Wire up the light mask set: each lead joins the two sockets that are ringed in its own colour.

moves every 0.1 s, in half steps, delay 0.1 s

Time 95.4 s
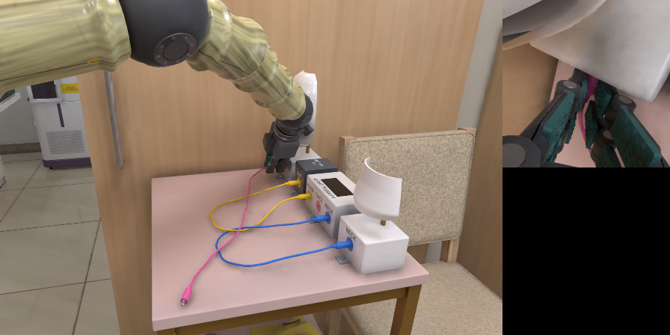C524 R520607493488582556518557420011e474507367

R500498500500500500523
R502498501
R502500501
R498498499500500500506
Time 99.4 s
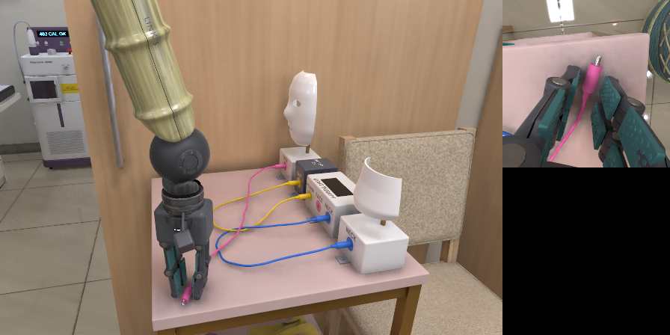C524 R475613379500600500401500515024e440441361

R500504500e502504501
R500504500500500500476e503504502
Re501502503
hold
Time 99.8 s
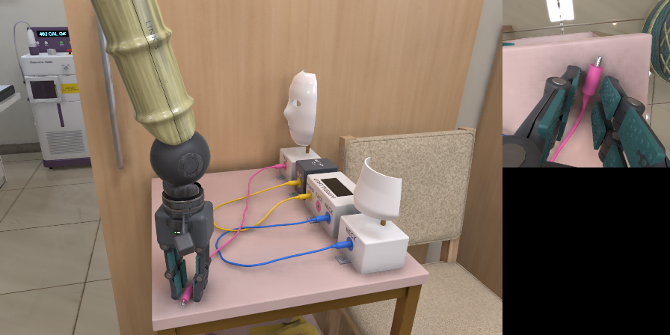C524 R475613379500600500401500515024e441442361

hold
hold
hold
hold
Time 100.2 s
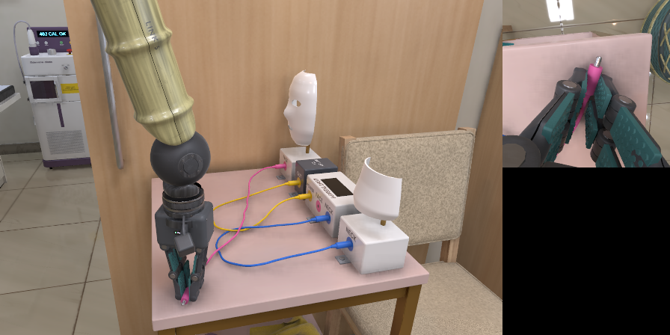C524 R475613379500600500401500515011e441442361

hold
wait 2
R500478500
R502454501500498500500
R508438510500490500500e469460477
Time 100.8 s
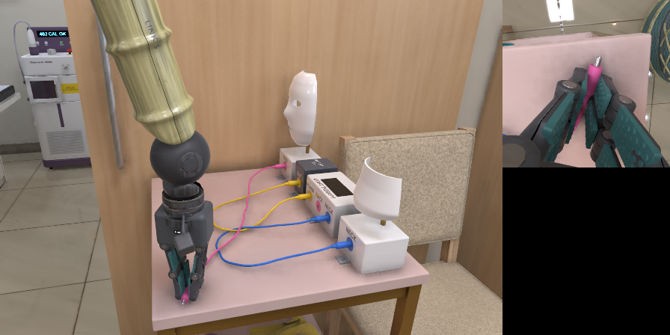C524 R475612379500600500401500515011e440441360

R518440524500476500500e478468476
R538456544499456502500e499488480
R550476559499438502500e521510483
R560488569500430500500e537524484
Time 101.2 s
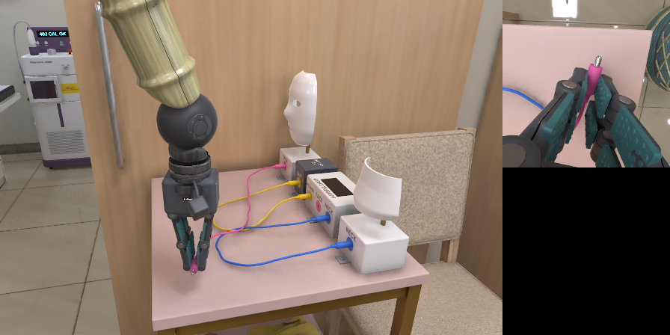C524 R480600384500600500400500496011e436434356

R559496570500426500500e547534483
R559498570500426500500
R559498570502426501500
R561498571503426499500
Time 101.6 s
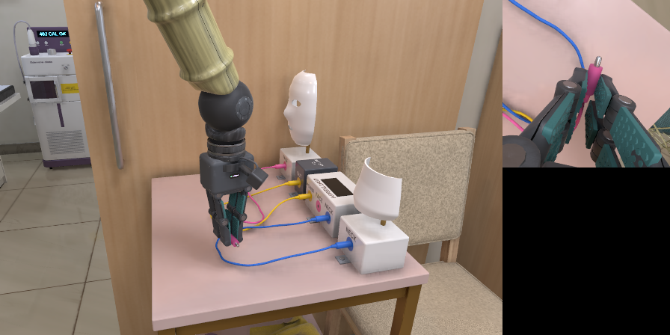C524 R493598399500600499417499445011e445441353

R562498570503426499500
R561498571501426498500e556558484
R558498572501426498500
R558506572503426499500
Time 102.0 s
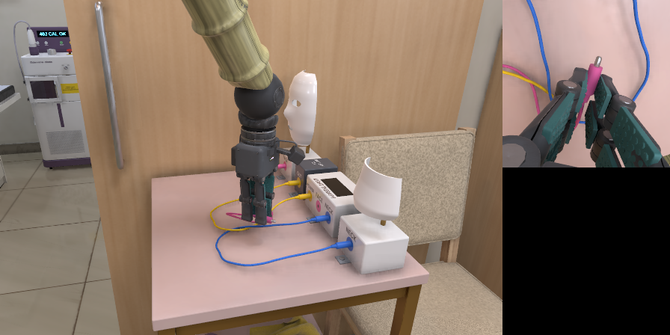C524 R506598415500600499459499409011e457453349

R558512568502428501500
R549522556500438500500
R536530543501454498500
R518526527501474498500
